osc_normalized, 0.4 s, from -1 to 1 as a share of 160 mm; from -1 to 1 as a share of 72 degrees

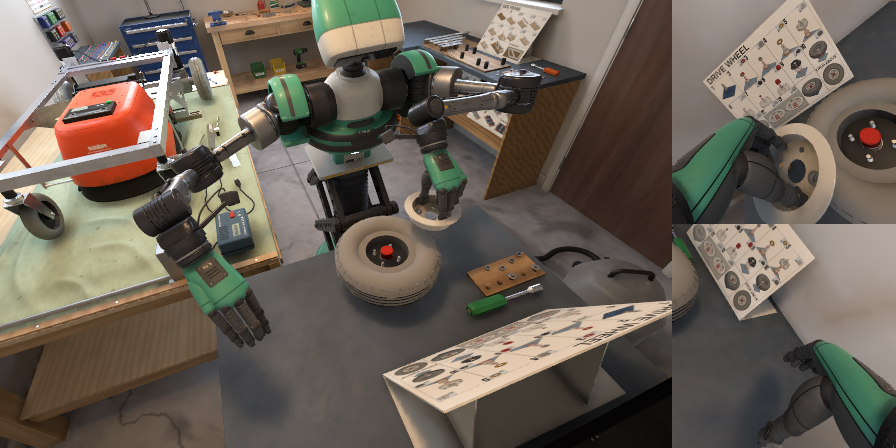R 584 -435 193, 0 0 -100, 89 46 0, 95, tips 15 -8 124, 21 102 126, 4 102 125, -12 103 122, -27 100 104. L 481 24 191, 2 -1 -100, -100 -1 -2, 45, tips 17 -2 127, 16 -81 129, 6 -44 74, -10 -40 66, -22 -39 59. Base. Camera 939 -349 690, -70 20 -69, 34 94 -7

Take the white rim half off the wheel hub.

[0.000, 0.000, 0.000, 0.000, 0.000, 0.000, -0.99, 0.000, 0.000, 0.000, 0.000, 0.000, 0.000, 0.000, 0.000, 0.000, 0.000, 0.000, 0.000, 0.000, 0.000, 0.000, -0.049, 0.518, -0.231, -0.003, -0.004, 0.000, -1.00, -0.004, -0.003, 0.007, -0.009, -0.001, 0.000, 0.000, 0.000, 0.000, 0.000, 0.000, 0.000, 0.000, 0.000, 0.000, 0.000, 0.000, 0.000]
